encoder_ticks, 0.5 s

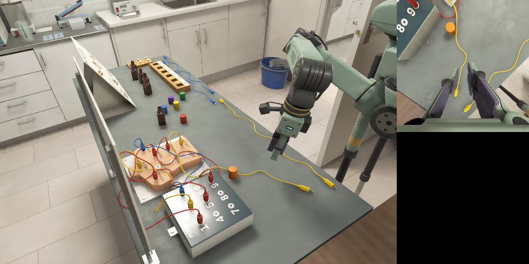R joints 81 112 -66 124 -70 98 98, 597 -107 108, 13 -16 -98, -77 -64 0, 20. Torso joints 568. Base. Camera 1032 283 611, -35 -71 -60, -87 49 -7
2966,3317,1295,3458,1246,3163,3166,20,568,0,0,2048

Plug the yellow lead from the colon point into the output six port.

2919,3324,1279,3493,1374,3112,3382,20,568,0,0,2048
